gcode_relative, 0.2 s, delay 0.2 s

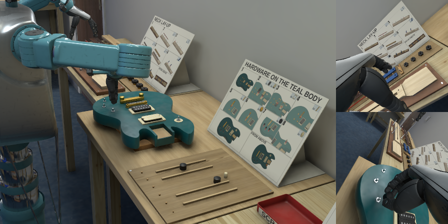R 356 -109 967, 1 0 -100, 46 89 1, 12, tips 15 34 124, 24 60 125, 7 62 125. L 420 318 1098, 0 0 -100, -100 0 0, 96, tips 15 12 123, 21 -106 124, 4 -106 125. Base. Camera -294 -1509 1612, 49 77 -41, 85 -53 1

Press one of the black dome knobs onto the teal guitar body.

T1 G91 G1 X0.0 Y0.8 Z-0.9 A0.0 B0.0 C0.0 S0.4
T1 M100 (thumb) 0.0 -4.5 1.5
T1 M100 (index) 0.0 2.0 0.5
T1 M100 (middle) -0.3 1.7 0.5
